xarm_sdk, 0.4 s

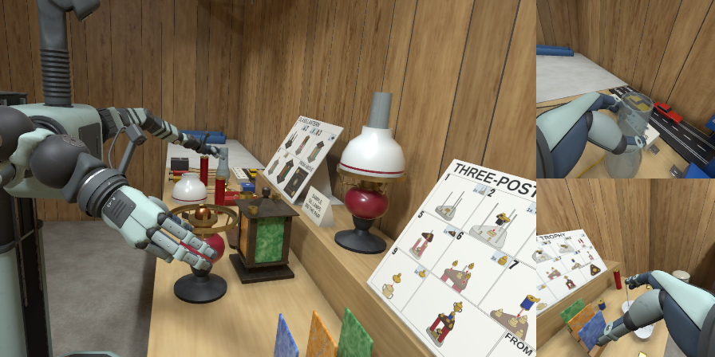R 466 -555 300, 77 28 -58, 36 -93 2, 81, tips 12 -10 103, 20 89 104, 5 90 105, -8 34 55. L 469 795 143, 84 -11 -53, -14 -99 0, 41, tips 13 -12 105, 20 -64 105, 5 -66 105, -9 -34 54. Base. Camera 507 -987 502, 11 96 -25, 99 -9 8
right.set_servo_cartesian([466.4, -554.7, 299.6, 178.0, -54.9, 22.7])
right.set_gripper_position(850)
right.move_thumb(12.3, -10.3, 103.3)
right.move_index(20.1, 89.3, 104.3)
right.move_middle(5.5, 89.8, 105.3)
right.move_ring(-8.2, 33.6, 55.4)
left.set_servo_cartesian([468.8, 794.9, 142.6, -179.5, -58.2, -8.3])
left.set_gripper_position(429)
left.move_thumb(13.0, -11.9, 104.6)
left.move_index(19.8, -64.2, 105.4)
left.move_middle(5.4, -66.1, 105.0)
left.move_ring(-8.6, -34.2, 54.1)
base.move(0.0, 0.0, 0.0)

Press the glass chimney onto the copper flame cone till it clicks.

right.set_servo_cartesian([466.5, -554.4, 299.7, 178.1, -54.9, 22.6])
right.move_thumb(12.5, -10.0, 103.6)
right.move_index(20.7, 89.1, 104.5)
right.move_middle(5.4, 90.0, 105.2)
right.move_ring(-8.2, 33.8, 55.0)
left.set_servo_cartesian([468.5, 795.5, 168.1, -179.5, -58.2, -8.3])
left.set_gripper_position(261)
left.move_thumb(16.8, -54.8, 87.4)
left.move_index(17.7, -41.0, 98.1)
left.move_middle(4.0, -43.1, 96.9)
left.move_ring(-8.6, -34.2, 51.4)
base.move(0.0, -0.2, 0.0)
